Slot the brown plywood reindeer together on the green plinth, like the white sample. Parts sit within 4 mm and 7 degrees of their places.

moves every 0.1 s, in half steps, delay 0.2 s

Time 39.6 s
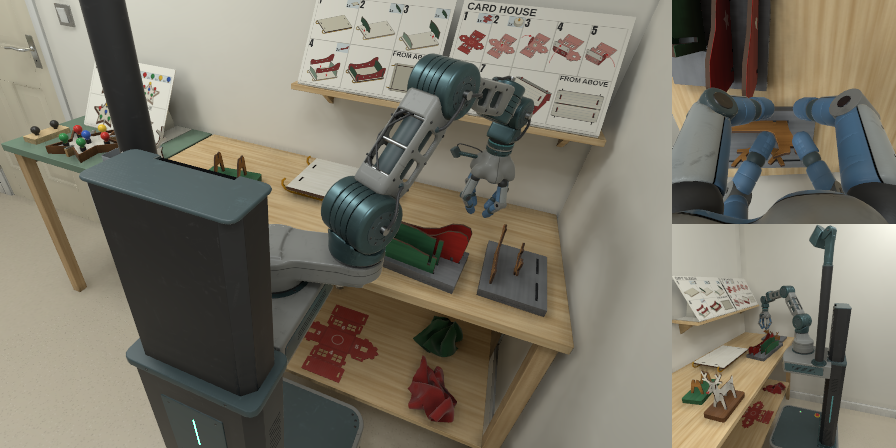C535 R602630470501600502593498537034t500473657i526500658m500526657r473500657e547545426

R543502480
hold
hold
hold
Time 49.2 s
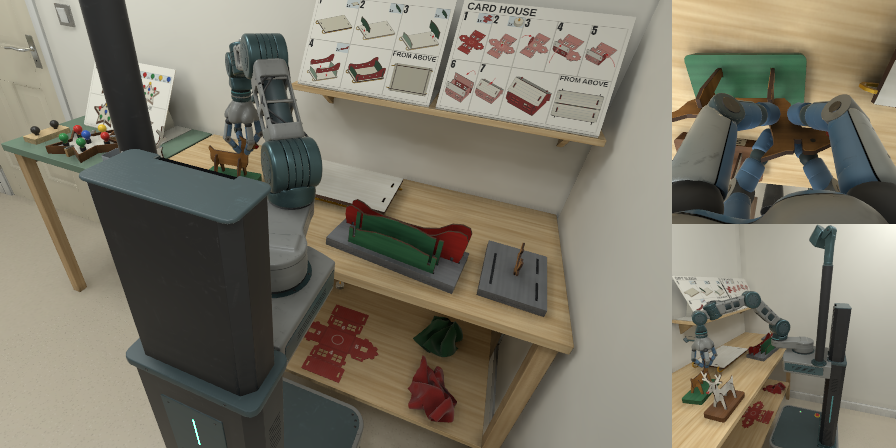C535 R428635552499600500553500415025t500478657i521500657m500523657r477500657e457550489

Ri500500501
Ri499500500m500499500r501500500
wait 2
R500474500
R502446498
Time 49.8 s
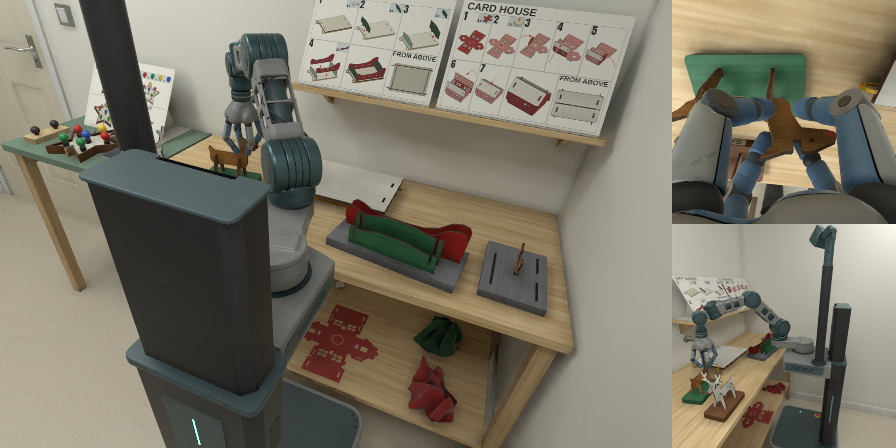C535 R428635552499600500553500415033t500474658i526500657m500527658r473500658e457550489

R512422491500496500500
R529418483500492498500
R557434467500488496500
R582460452498486494500
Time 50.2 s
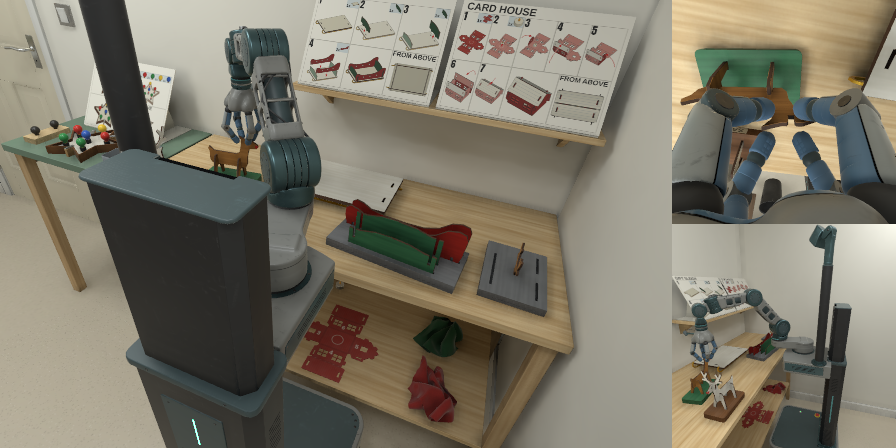C535 R430623551499600500555501416033t500474658i526500657m500526658r473500658e458547487

R594480444498484494500
R597490442498482494500
R597496442498480494500
R597500442498482494500
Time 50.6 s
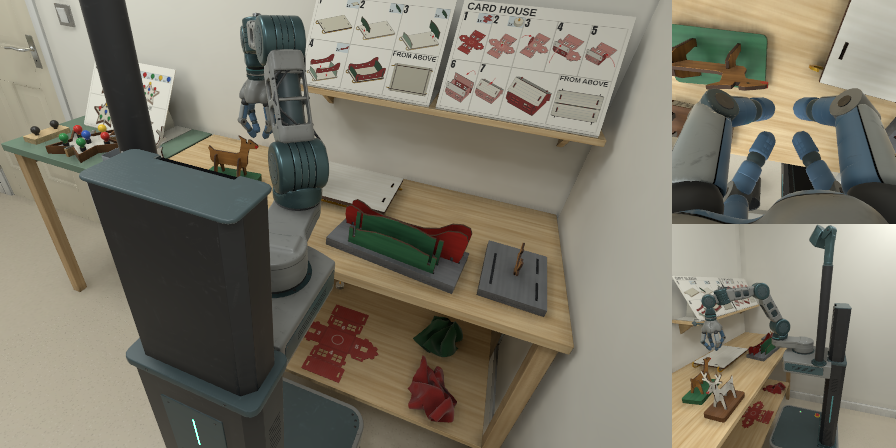C535 R446615541503600500563499422033t500474658i526500657m500526658r473500658e468538476

R597502442500482492500
R596504442500480492500
R596504442500480492500
R598506444498480492500
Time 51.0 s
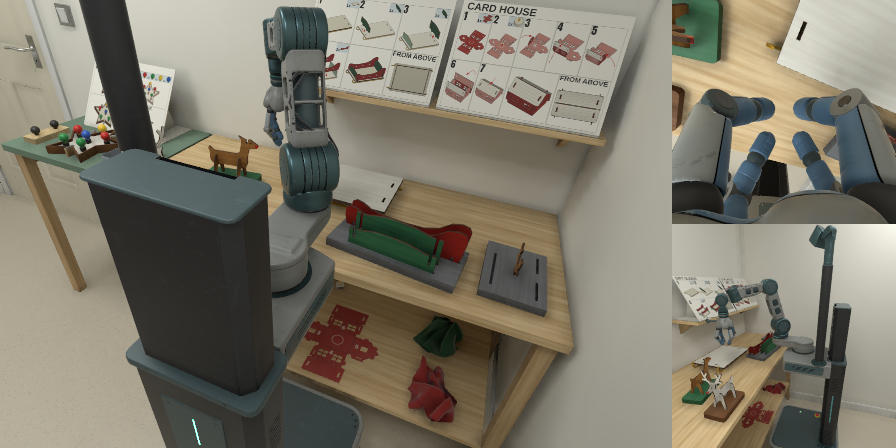C535 R467615529507600501573496432033t500474658i526500657m500526658r473500658e480533463

R596508444500480494500
R596508442500480494500
R595508440500480492500
R596508442500480492500
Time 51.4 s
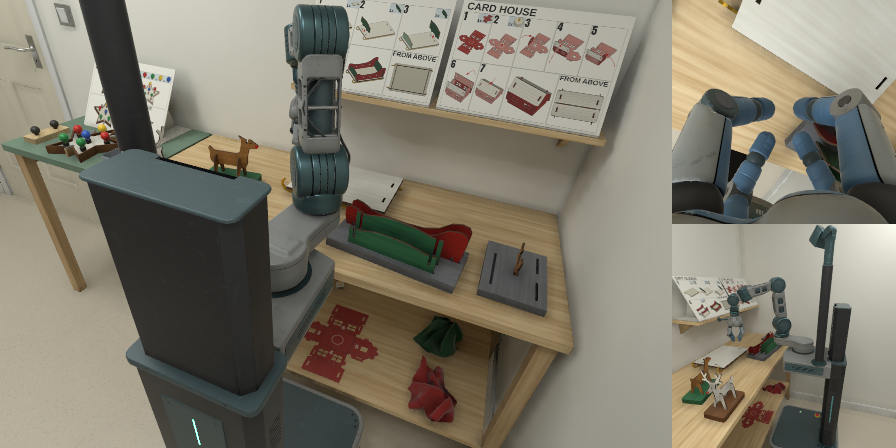C535 R487617517511599503582492444033t500474658i526500657m500526658r473500658e490530450

R596510444502480494500
R596510442502480494500
R596512442502480494500e535504436
R596512444502478492500e533504438
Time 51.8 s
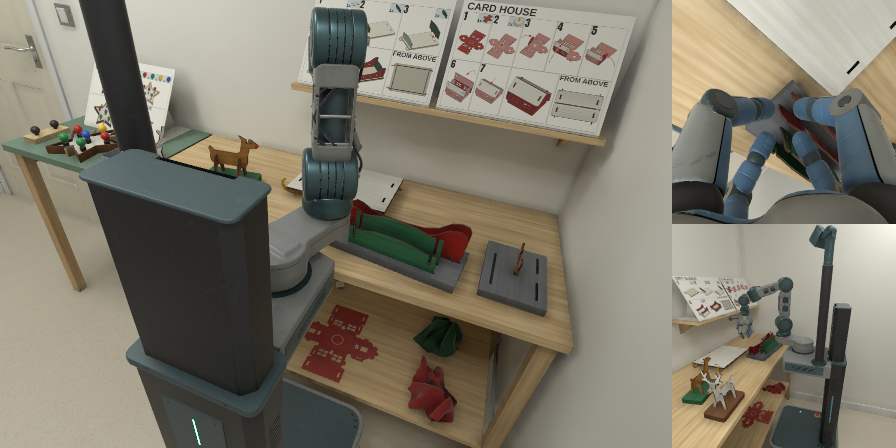C535 R507619505515599506589489457033t500474658i526500657m500526658r473500658e498529436

R597512442502478492500
R596510442504480494500
R596512442504480494500
R596512442504480494500
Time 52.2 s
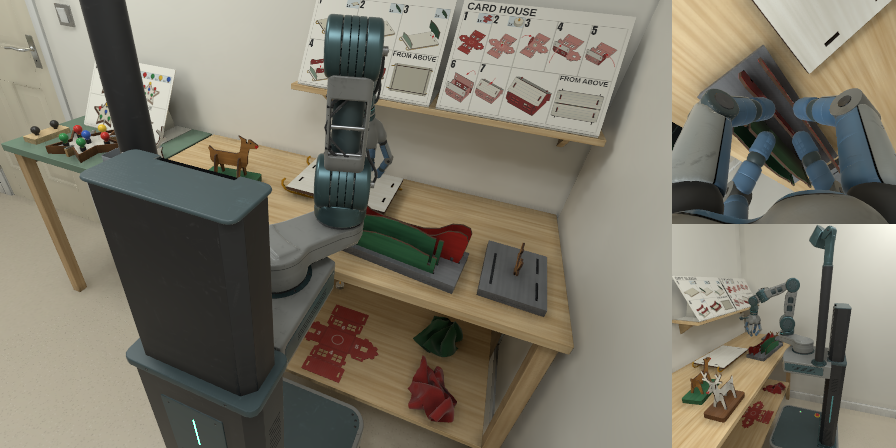C535 R528622492519598510595485471033t500474658i526500657m500526658r473500658e505530422

R596514442504480494500
R596512442504480494500
R596512442504478496500
R596514442504478496500
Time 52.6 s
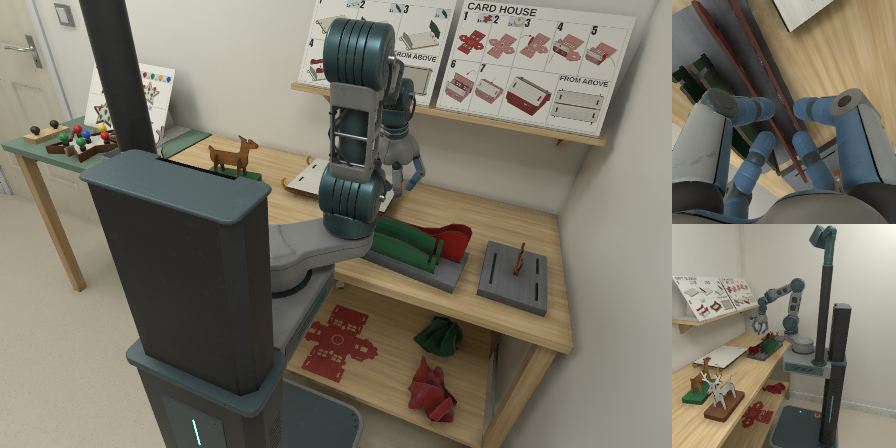C535 R548624480521597516597482485033t500474658i526500657m500526658r473500658e507530412

R597514442504480494500
R597512442504480494500
R596512442506480496500
R596514442506482496500
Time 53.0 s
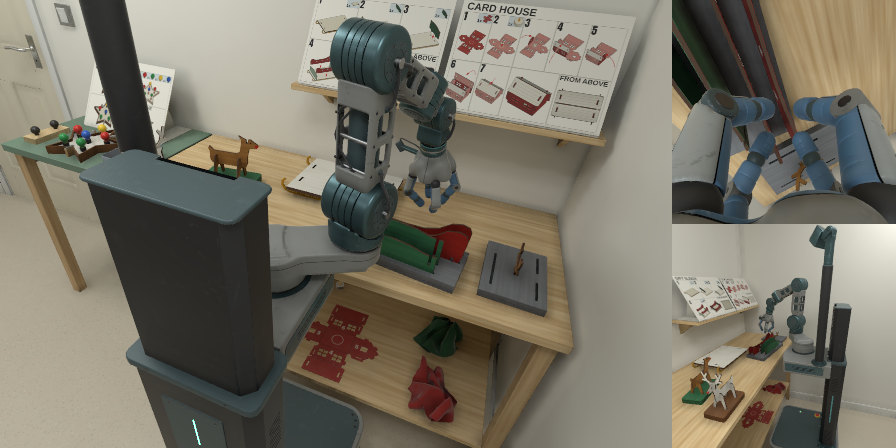C535 R568627468521595522598479500033t500474658i526500657m500526658r473500658e511530408

R596514442506482496500
R596514442506482496500
R597514442506482496500e573516477
R597514442504482496500e577522473
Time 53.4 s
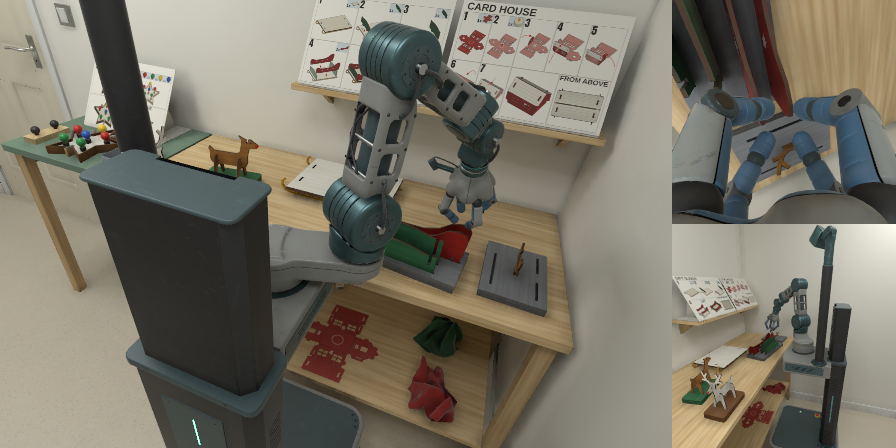C535 R588630456520594528596476512033t500474658i526500657m500526658r473500658e521530407

R596512442504482496500
R594510444506484496500
R586508448506486498500
R574506455504488498500
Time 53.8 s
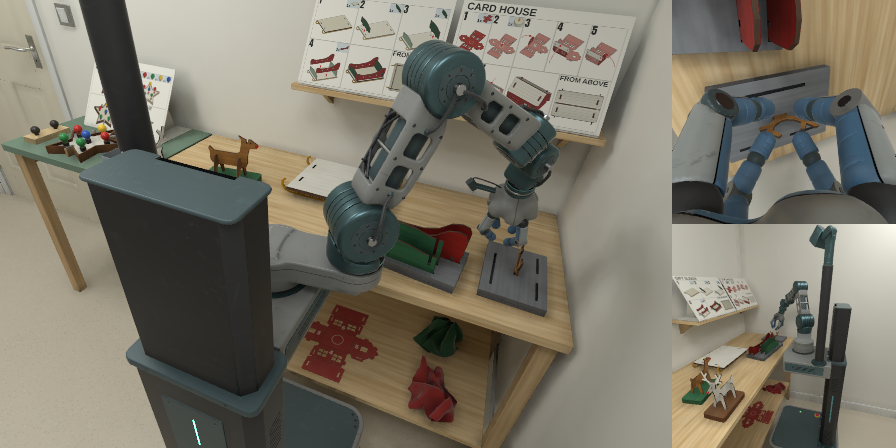C535 R609633444518593533593473524033t500474658i526500657m500526658r473500658e538535402

R543504472
R516502491502498498500
hold
hold
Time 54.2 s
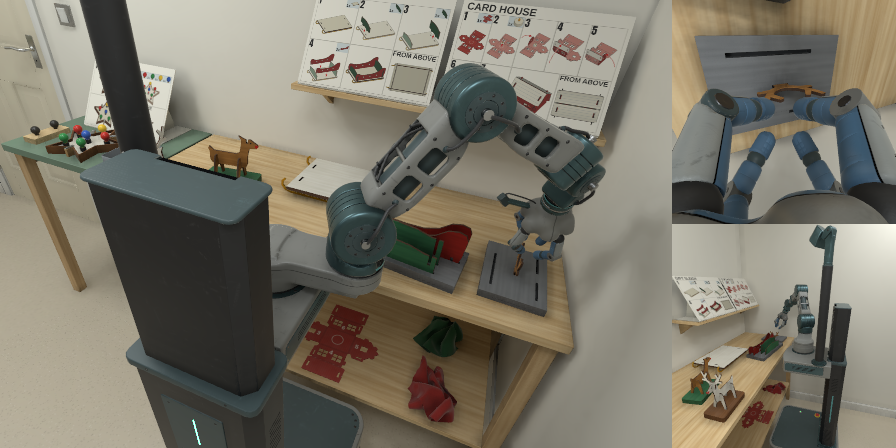C535 R621634437516592537591472530033t500474658i526500657m500526658r473500658e550541398

hold
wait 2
R498498502
hold
hold
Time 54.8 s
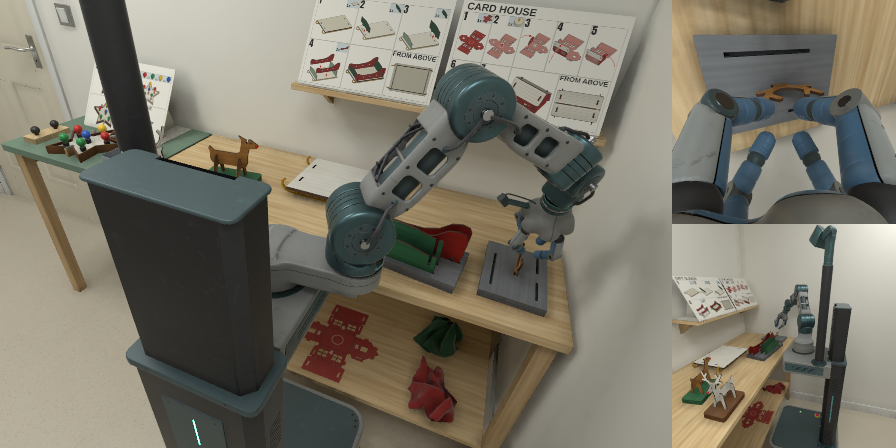C535 R621634437516591537591471530033t500474658i526500657m500526658r473500658e550541397

hold
R504528508
R507556514t500505500i495500500m500495500r505500500
R505566516
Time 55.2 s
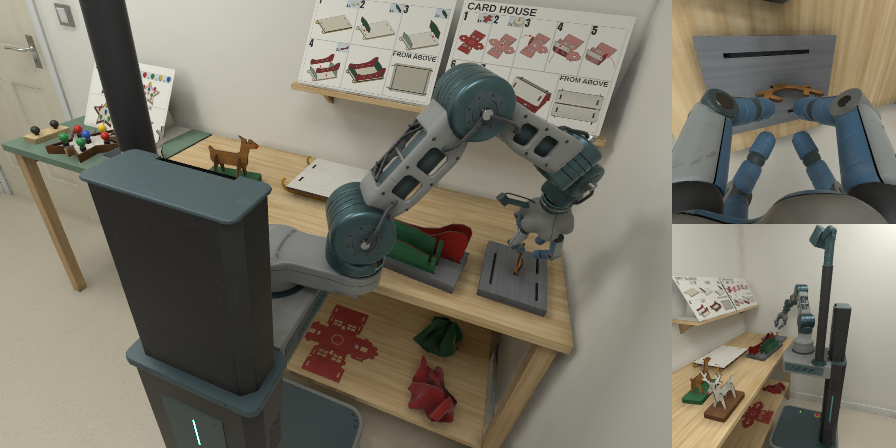C535 R621634437516591537591471530033t500474658i526500657m500526658r473500658e549541397

R502558510t500505500i495500500m500495500r505500500
R500546504t500505500i495500500m500495500r505500500
R500534502t500505500i495500500m500495500r505500500
R500518500t500505500i495500500m500495500r505500500
